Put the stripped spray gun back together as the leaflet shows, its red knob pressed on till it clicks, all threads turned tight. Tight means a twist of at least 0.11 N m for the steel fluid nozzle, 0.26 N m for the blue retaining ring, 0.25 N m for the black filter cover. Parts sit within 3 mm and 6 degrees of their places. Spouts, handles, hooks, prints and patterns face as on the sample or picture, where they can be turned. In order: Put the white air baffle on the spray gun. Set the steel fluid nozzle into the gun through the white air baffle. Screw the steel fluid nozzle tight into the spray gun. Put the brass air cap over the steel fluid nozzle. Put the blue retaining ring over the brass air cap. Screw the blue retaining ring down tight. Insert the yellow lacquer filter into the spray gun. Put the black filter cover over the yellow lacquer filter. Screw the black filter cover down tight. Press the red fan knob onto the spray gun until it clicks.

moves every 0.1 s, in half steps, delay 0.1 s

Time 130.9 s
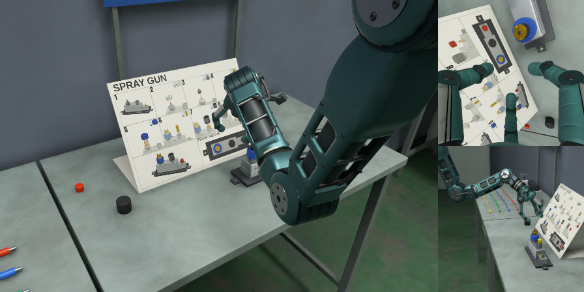C533 R515622460488590542464535414059t500462652i533519652m467519652e540597364

R403510449502466498500
R406512451500466498500
R406514451502466498500
R406516451502466498500
R406518451501466496500
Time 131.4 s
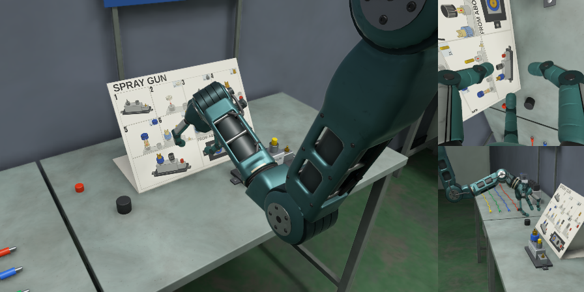C533 R490625447479590539492538408059t500462652i533519652m467519652e538598357

R406522451497468495500
R410524454490472492500
R417524458483476487500
R427524464480480482500
R434524469477482480500
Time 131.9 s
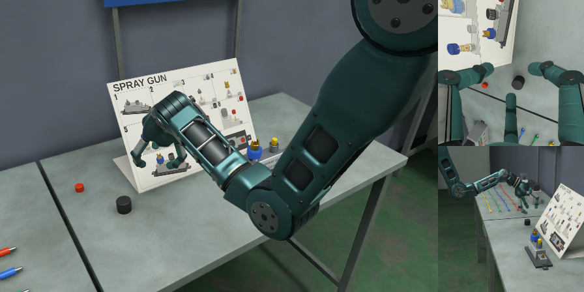C533 R467631434478594526519530407059t500462652i533519652m467519652e531597358

R437528473475486479500
R439536472475488477500
R441544472477490478500
R452552476482492483500
R466556483489496488500
